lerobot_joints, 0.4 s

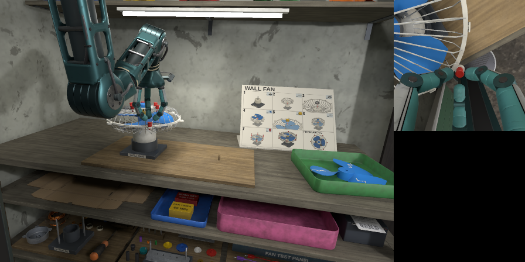R joints -38 4 123 22 -93 151, 323 245 188, 1 -1 -100, -25 -97 0, 21, tips 0 -19 152, 16 9 153, -16 9 152. Torso joints 835. Base. Camera 13 -514 370, 53 81 -27, 84 -54 5
{"j1.pos": -38.4, "j2.pos": 3.5, "j3.pos": 123.1, "j4.pos": 22.5, "j5.pos": -92.8, "j6.pos": 150.7, "grip.pos": 14, "thumb_x.pos": 0.0, "thumb_y.pos": -19.0, "thumb_z.pos": 152.2, "index_x.pos": 16.3, "index_y.pos": 9.4, "index_z.pos": 152.6, "middle_x.pos": -15.9, "middle_y.pos": 9.2, "middle_z.pos": 152.0, "t1.pos": 834.7, "forward.pos": 0.0, "left.pos": 0.0, "turn_left.pos": 0.0}

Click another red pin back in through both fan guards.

{"j1.pos": -37.4, "j2.pos": 16.6, "j3.pos": 111.7, "j4.pos": 27.9, "j5.pos": -93.8, "j6.pos": 154.3, "grip.pos": 14, "thumb_x.pos": 0.0, "thumb_y.pos": -18.7, "thumb_z.pos": 151.7, "index_x.pos": 16.4, "index_y.pos": 9.3, "index_z.pos": 152.8, "middle_x.pos": -16.3, "middle_y.pos": 9.3, "middle_z.pos": 152.1, "t1.pos": 834.7, "forward.pos": 0.1, "left.pos": 0.0, "turn_left.pos": 0.0}
